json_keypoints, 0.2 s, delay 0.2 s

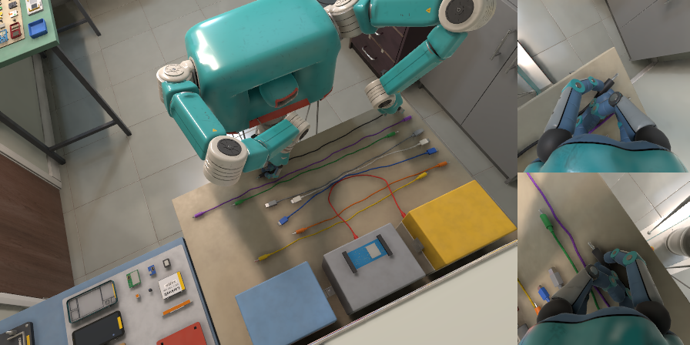R 261 -118 11, 6 -56 -82, -10 82 -57, 0, tips 0 24 80, 10 0 121, 0 -5 96, -9 0 118. L 219 385 26, -19 54 -82, -28 77 58, 0, tips 0 -24 80, 9 0 121, 0 5 97, -11 0 121. Base. Camera 774 -205 1021, -46 6 -89, 36 92 -13
{"right": {"points": [253.4, -50.8, 110.1, 261.8, -126.6, 17.0, 259.8, -110.3, 5.7], "thumb": [0.0, 23.8, 79.6], "index": [9.6, 0.0, 121.0], "middle": [0.0, -5.2, 96.4], "ring": [-9.0, 0.0, 118.3]}, "left": {"points": [242.0, 319.8, 124.3, 216.3, 392.8, 32.1, 222.0, 377.5, 20.5], "thumb": [0.0, -23.9, 79.6], "index": [8.9, 0.0, 120.7], "middle": [0.0, 5.3, 96.5], "ring": [-10.9, 0.0, 121.4]}, "base": [0.0, 0.0, 0.000]}

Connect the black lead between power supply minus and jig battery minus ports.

{"right": {"points": [253.6, -49.0, 128.0, 262.1, -124.8, 34.8, 260.2, -108.4, 23.5], "thumb": [0.0, 23.8, 84.7], "index": [-5.3, 0.0, 112.0], "middle": [0.0, -12.0, 85.2], "ring": [3.0, 0.0, 110.5]}, "left": {"points": [242.4, 319.8, 124.3, 216.6, 392.8, 32.1, 222.3, 377.5, 20.6], "thumb": [0.0, -23.8, 84.6], "index": [-4.1, 0.0, 112.7], "middle": [0.0, 12.1, 85.2], "ring": [4.2, 0.0, 112.8]}, "base": [0.0, 0.0, 0.001]}
